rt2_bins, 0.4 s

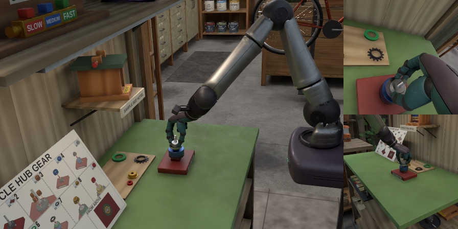R 561 58 98, 13 10 -99, 82 -57 5, 26, tips 15 25 124, 23 65 125, 6 67 125, -10 43 56, -22 42 51. Base. Camera 157 1264 770, 30 -87 -40, -95 -29 -7

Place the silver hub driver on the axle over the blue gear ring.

0 128 128 124 128 128 128 224 128 128 128 128 128 128 128 128 128 128 128 128 128 128 128 128 128 128
